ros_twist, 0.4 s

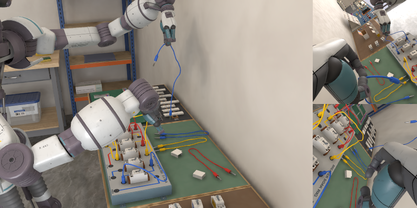R 713 -19 249, 37 25 -89, -43 90 7, 11, tips 24 36 133, 26 81 135, 9 54 92. L 657 410 477, 1 -3 -100, -47 88 -3, 0, tips 25 -50 132, 28 -64 134, 9 -56 79. Base. Camera 1005 -1167 843, -24 89 -38, 97 24 -4

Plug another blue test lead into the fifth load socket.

right_twist: {linear: {x: 0.000, y: 0.000, z: 0.000}, angular: {x: 0.00, y: 0.00, z: 0.00}}
right_gripper: {position: 0.011}
right_thumb: {thumb_x: 0.000, thumb_y: 0.000, thumb_z: 0.000}
right_index: {index_x: 0.000, index_y: 0.000, index_z: 0.000}
right_middle: {middle_x: 0.000, middle_y: 0.000, middle_z: 0.000}
left_twist: {linear: {x: 0.000, y: 0.000, z: 0.000}, angular: {x: 0.00, y: 0.00, z: 0.00}}
left_gripper: {position: 0.000}
left_thumb: {thumb_x: 0.000, thumb_y: 0.000, thumb_z: 0.000}
left_index: {index_x: 0.000, index_y: 0.000, index_z: 0.000}
left_middle: {middle_x: 0.000, middle_y: 0.000, middle_z: 0.000}
cmd_vel: {linear: {x: 0.000, y: 0.000}, angular: {z: 0.000}}
